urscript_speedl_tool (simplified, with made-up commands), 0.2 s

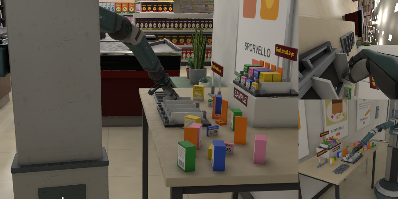R 140 457 1866, 64 76 13, -13 -5 99, 10, tips 15 33 124, 22 58 126, 4 59 125. Base. Camera 1348, 0 24 97, 100 -1 0

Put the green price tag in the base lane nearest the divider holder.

speedl(in_tool([0.000, 0.000, 0.000, 0.00, 0.00, 0.00]), a=5)
rq_move(216)
set_thumb([0.000, 0.000, 0.000])
set_index([0.000, 0.000, 0.000])
set_middle([0.000, 0.000, 0.000])
set_base([0.000, 0.000, 0.00])
